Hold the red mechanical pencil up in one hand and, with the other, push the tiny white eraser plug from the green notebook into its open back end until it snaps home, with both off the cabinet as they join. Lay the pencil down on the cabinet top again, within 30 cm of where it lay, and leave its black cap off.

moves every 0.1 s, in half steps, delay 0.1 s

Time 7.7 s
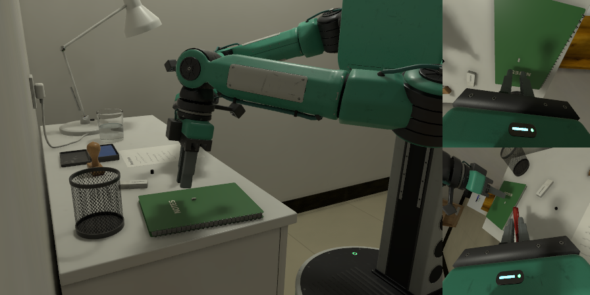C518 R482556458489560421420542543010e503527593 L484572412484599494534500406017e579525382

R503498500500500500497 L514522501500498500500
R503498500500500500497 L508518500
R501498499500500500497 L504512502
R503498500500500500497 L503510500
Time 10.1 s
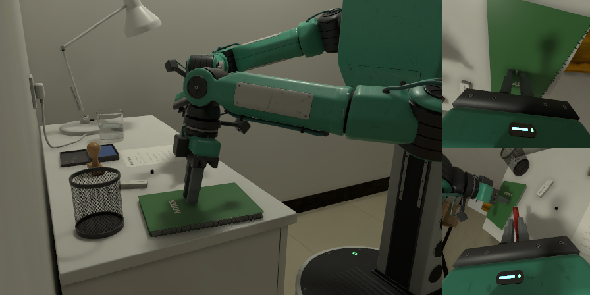C518 R482556457489560420420542543010e503528593 L487579413484599494535500406017e581530381

R503498500500500500497 L503498500500500500490
R503498500500500500497
R503498500500500500497
R503498500500500500497 L501498499
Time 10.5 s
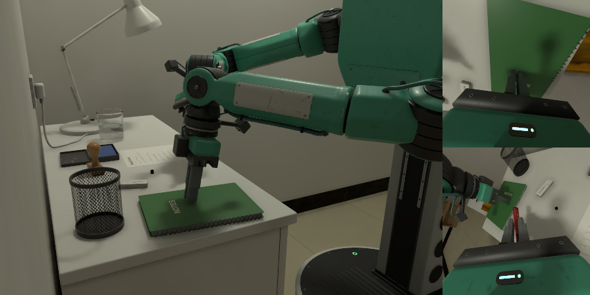C518 R482556458489560420420542543010e503528593 L487579413484599494535500406004e581530381

R503498500499500501497
R503498500499500501497
R503498500500500500497
R501498499500500500497
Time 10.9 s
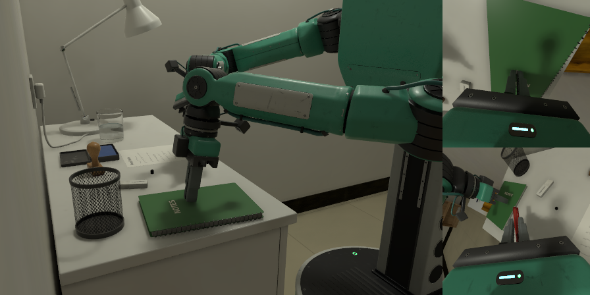C518 R482556458489559420420542542010e504528593 L487579413484599494535500406004e581530381

R501498499500500500497
R503498500500500500497 L503498500500500500495
R503498500500500500497
R503498500500500500497
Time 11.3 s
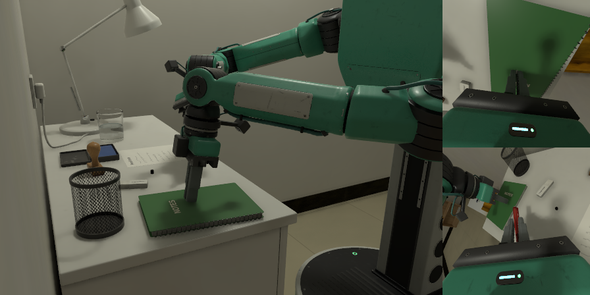C518 R482556458489559420420542542010e504528593 L487579413484599494535500406004e581530381

R503498500500500500497
R503498500500500500497 L501496499
R503498500500500500497 L501480499501498504500
R503498500501500501497 L501464499504494507500
R503496500501500501497 L500458500511486517500
R503496497 L499458501517476528500
